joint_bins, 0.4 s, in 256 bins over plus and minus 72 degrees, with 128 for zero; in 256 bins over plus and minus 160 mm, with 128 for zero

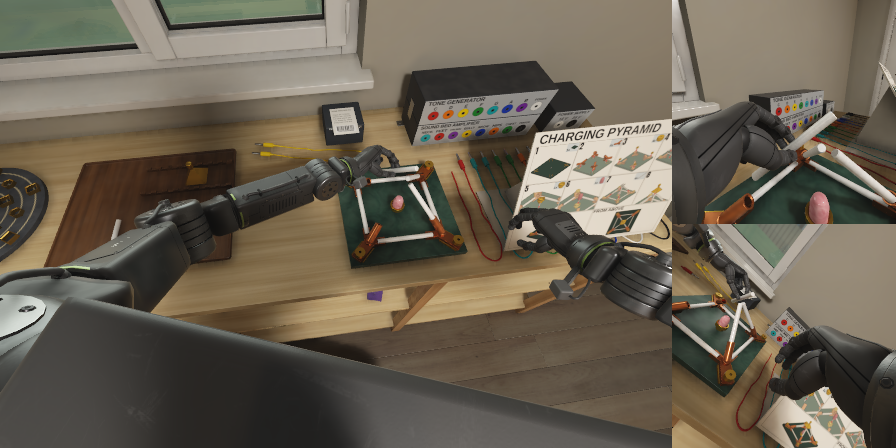R joints 33 84 -67 123 8 -19 67, 453 -279 194, 31 14 -94, 86 39 34, 20, tips 12 23 104, 20 56 105, 6 55 105, -8 34 56, -18 33 50. L joints 42 22 -67 70 53 -2 40, 612 -23 139, 19 -76 -62, -92 9 -39, 8, tips 12 -28 105, 20 -49 105, 5 -49 106, -8 -35 48, -18 -35 44. Torso joints 822. Base. Head 12 60. Camera 118 13 695, 49 11 -87, 21 -98 0

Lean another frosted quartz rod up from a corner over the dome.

128 128 128 128 128 128 128 63 128 128 128 128 128 128 128 128 128 128 128 128 128 128 128 125 129 130 130 127 129 127 0 128 128 128 128 128 128 128 128 128 128 128 128 128 128 128 128 128 128 128 128 128
